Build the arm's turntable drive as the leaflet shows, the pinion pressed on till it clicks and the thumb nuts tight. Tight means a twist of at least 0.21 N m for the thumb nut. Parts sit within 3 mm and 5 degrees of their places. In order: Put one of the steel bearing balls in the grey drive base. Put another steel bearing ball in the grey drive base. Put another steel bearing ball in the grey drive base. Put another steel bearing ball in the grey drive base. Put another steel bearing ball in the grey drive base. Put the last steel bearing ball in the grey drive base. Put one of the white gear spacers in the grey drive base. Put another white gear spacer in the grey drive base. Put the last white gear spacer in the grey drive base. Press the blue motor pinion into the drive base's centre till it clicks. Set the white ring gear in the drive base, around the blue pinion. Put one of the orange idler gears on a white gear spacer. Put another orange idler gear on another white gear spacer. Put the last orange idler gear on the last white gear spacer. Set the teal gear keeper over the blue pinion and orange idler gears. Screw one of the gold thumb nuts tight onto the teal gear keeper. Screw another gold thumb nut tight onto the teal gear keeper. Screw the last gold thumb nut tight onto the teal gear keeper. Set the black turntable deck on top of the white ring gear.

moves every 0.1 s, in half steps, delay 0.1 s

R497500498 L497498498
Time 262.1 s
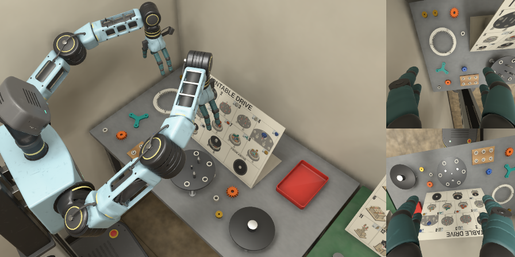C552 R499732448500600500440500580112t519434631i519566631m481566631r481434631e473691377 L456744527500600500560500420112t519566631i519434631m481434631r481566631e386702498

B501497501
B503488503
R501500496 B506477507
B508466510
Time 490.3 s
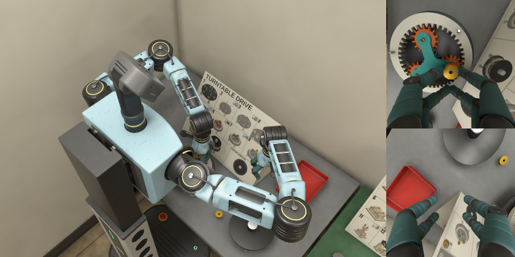C552 R557789422500600500400500499046t519469631i519531631m481531631r481469631e555722347 L499799447500600501555500584020t519518630i519482631m481494627r481505626e462722510

L478498486500640500500e500494500
L476498491500640500500e498494499
L475498496500638500500e496492502
L474498500500638500500
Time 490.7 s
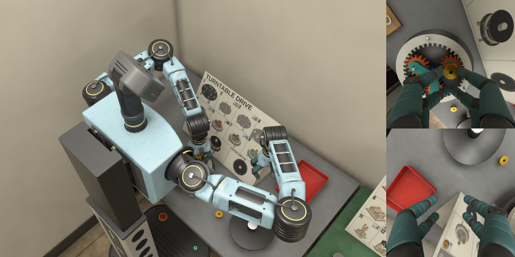C552 R557789422500600500400500499046t519469631i519531631m481531631r481469631e555722347 L496799445500600500599500517020t519518630i519482631m481494627r481505626e462721509

L476498504500638500500
L478498508500640500500
L480498512500632500500
L485498509500594500500
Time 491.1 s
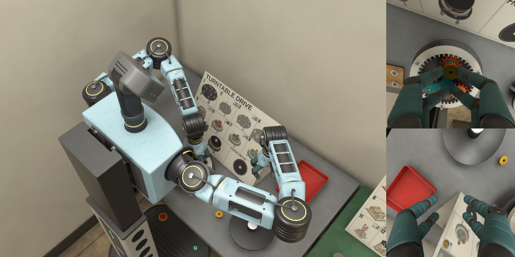C552 R557789422500600500400500499046t519469631i519531631m481531631r481469631e555722347 L492799446500600500574500432020t519518630i519482631m481494627r481505626e460720511

L491498505500550500500
hold
hold
hold
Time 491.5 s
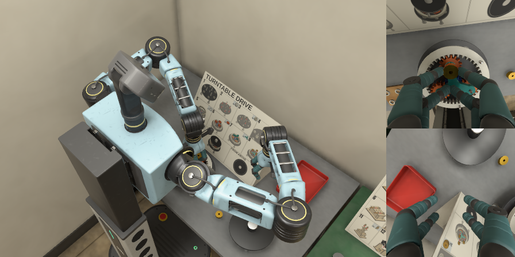C552 R557789422500600500400500499046t519469631i519531631m481531631r481469631e555722347 L491799447500600500557500418020t519518630i519482631m481494627r481505626e459720512

hold
L498498499500496500500t500489497i500517494m500509496r500491496
L498498499500492500500t500499500i500499500m500501500r500501500
L498498496500480500500t500502500i500498500m500498500r500502500
L501500496501466498500t500504500i500496500m500496500r500504500e506494492
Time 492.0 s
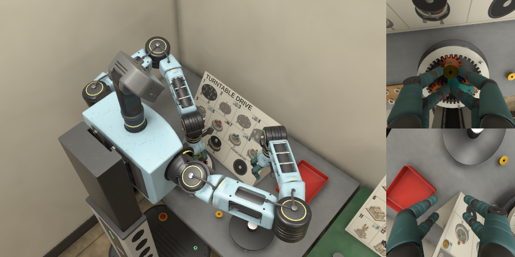C552 R557789422500600500400500499046t519469631i519531631m481531631r481469631e555722347 L491799447500600500560500420023t519519631i519481631m481493627r481506627e459720512

L506500492501432498500
L512500491500398500500
L515498491500374500500t500499500m500492502r500509502
L516500492500364500500t500499500m500490503r500511503
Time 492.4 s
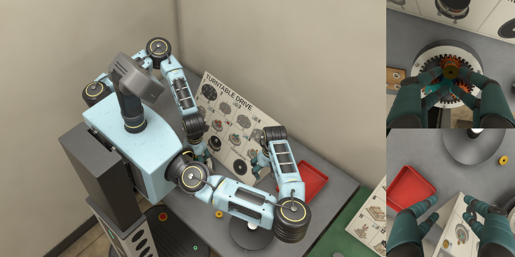C552 R557789422500600500400500499046t519469631i519531631m481531631r481469631e555723347 L493799445500600500587500451029t519523631i519478631m481490627r481509627e460720511

L518500496500362500500m500490503r500510503e510504490
L519500502500360500500t500501500r500507502
L518498506500360500500m500496501
L515500510501360498500r500503501
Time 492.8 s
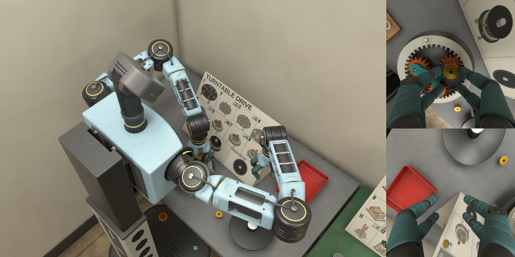C552 R557789422500600500400500499046t519469631i519531631m481531631r481469631e555723347 L496799445500600500595500530029t519522631i519477631m481480630r481520630e462721509

L515500514501362498500
L510500516501362498500e496502505
L508498519500362500500e494500508
Re502496501 L502498520500360500500e490498510
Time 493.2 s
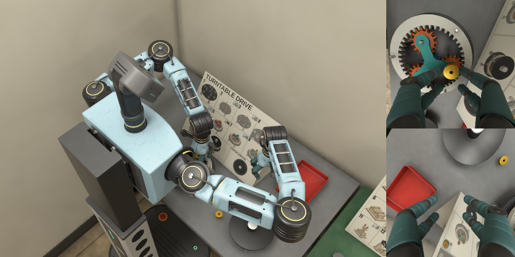C552 R557789422500600500400500499046t519469631i519531631m481531631r481469631e555722347 L499799447500600501543499590029t519523631i519477631m481478631r481522631e462722509

L498500522500360500500e487500513
L494500521500360500500e486500512
Re500500500 L491498521500362500500
L486498517500362500500e482500516
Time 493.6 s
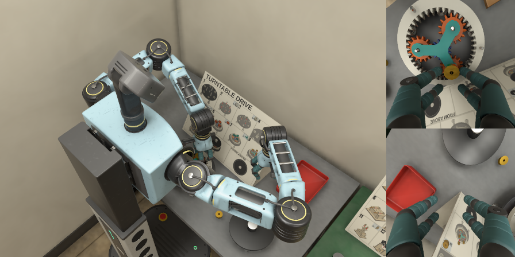C552 R557789422500600500400500499046t519469631i519531631m481531631r481469631e555722347 L499799451499600500463500593030t519523631i519477631m481478631r481522631e460722511

L482498516501362498500
L480500512501362498500
L478500508500362500500
L476500504500360500500
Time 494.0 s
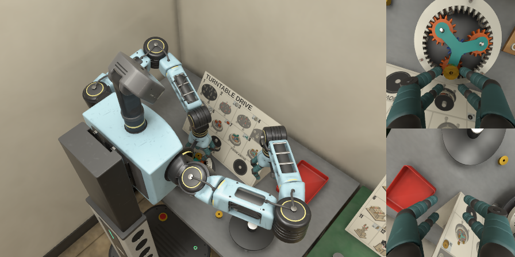C552 R557789422500600500400500499046t519469631i519531631m481531631r481469631e555723347 L497799453500600500407500538029t519523631i519477631m481478631r481522631e457722514

L476500499500360500500e491502508
L475500496500360500500e493500505
L478500493500362500500
L480500490500362500500
